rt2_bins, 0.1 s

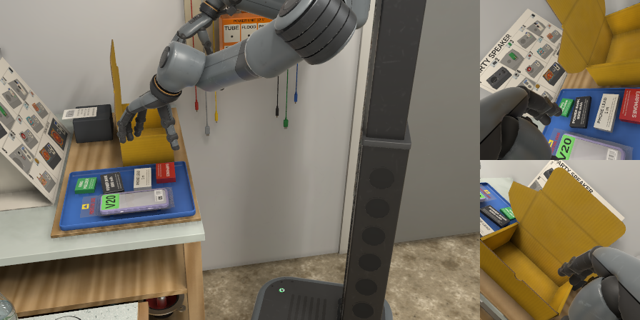R 444 -175 1042, 0 1 -100, 85 52 1, 96, tips 17 -13 122, 29 106 123, 6 107 125, -18 107 121. L 401 272 999, 0 1 -100, -95 32 0, 96, tips 17 13 122, 29 -106 123, 6 -107 125, -18 -107 121. Base. Camera -12 1227 1490, 19 -86 -47, -98 -22 -1

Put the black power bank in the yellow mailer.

0 128 128 128 128 128 128 0 128 128 128 128 128 128 128 128 128 128 128 128 128 128 128 128 128 128 0 128 128 128 128 128 128 128 128 128 128 128 128 130 128 120
